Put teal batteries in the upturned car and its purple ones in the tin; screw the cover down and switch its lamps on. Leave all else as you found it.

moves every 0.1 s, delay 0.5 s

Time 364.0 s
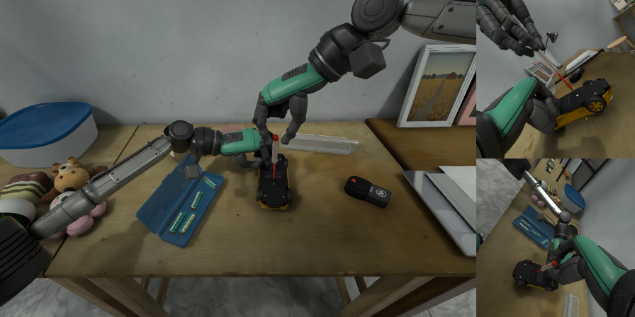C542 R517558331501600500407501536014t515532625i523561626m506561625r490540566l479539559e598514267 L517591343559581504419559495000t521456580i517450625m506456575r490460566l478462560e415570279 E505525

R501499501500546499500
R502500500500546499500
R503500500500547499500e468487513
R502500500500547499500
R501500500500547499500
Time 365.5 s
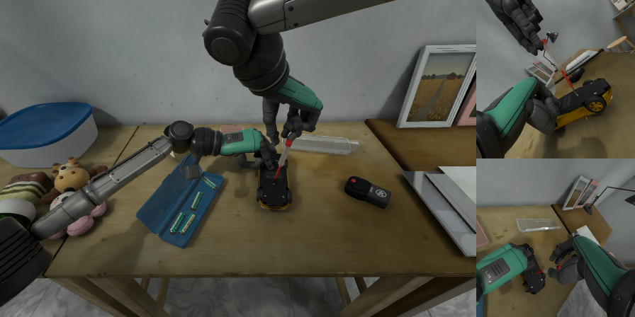C542 R519558331500600501590500544014t515532625i523561626m506561625r490540566l479539559e565489271 L517591343559581504419559495000t521456580i517450625m506456575r490460566l478462560e415570279 E505525

hold
hold
hold
hold
hold
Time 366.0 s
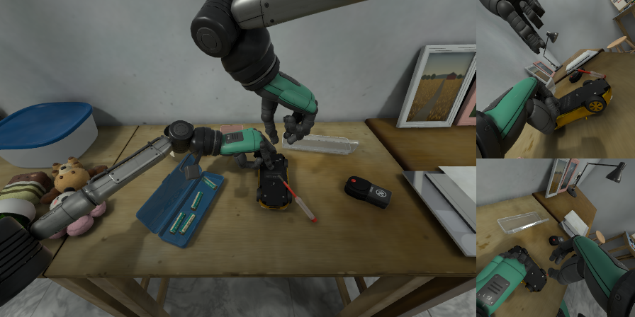C542 R519557331500600501598500521014t515532625i523561626m506561625r490540566l479539559e559492273 L517591343559581504419559495000t521456580i517449625m506456575r490460566l478462560e415570279 E505525

hold
hold
hold
R508495488500496500500 L500493499
R515489476500491500500e526483483 L500484499500501501500
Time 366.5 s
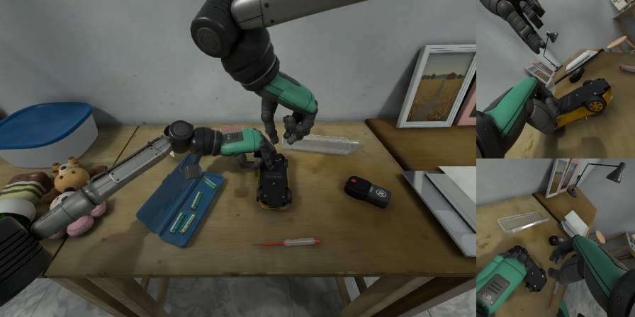C542 R519558331500600500598500521014t515532625i523561626m506561625r490540566l479539559e559492273 L517591343559581504419559495000t521456580i517450625m506456575r490460566l478462560e415570279 E505525

R520485469500489500500 L497475500501503503500i500498500
R521485469500488500500 L492473500501507506500i500499500
R520486470499488500500 L485473501501511511500i500499500
R519488472499489500500 L480476501501514515500i500499500
R512492481499493499500 L478476501502515517500
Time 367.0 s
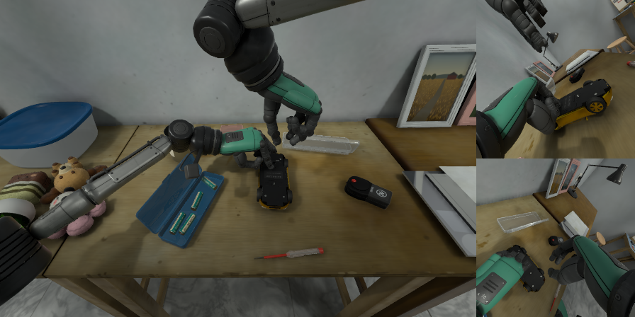C542 R521556328500600500597500525014t515532625i523561626m506561625r490540566l479539559e561491272 L517589342558581504419558495000t521456580i517450625m506456575r490460566l478462560e415569279 E505525

R505496492 L478476501502516517500
L478476501502516517500i500498501
L479478501502515516500
L487485501501510511500
L495493500
